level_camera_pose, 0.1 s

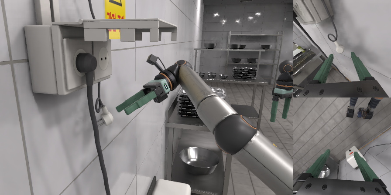R 604 342 927, 0 100 0, -87 0 -49, 80. L -60 192 580, -77 41 -49, -45 20 87, 58. Camera 1494, 0 26 96, 100 -1 0
R651586482500600500413500451080 L485548395423541451455520587058

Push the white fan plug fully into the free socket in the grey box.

L481549392
